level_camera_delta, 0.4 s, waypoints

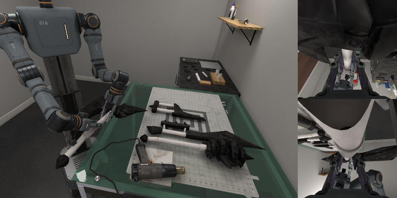R -233 554 614, 36 64 68, -89 4 44, 26. L -204 553 671, -35 88 -32, 88 19 -42, 25. Camera 745, 3 54 84, 100 -5 0

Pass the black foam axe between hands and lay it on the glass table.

R499499499500500500540 L500500500500500500475
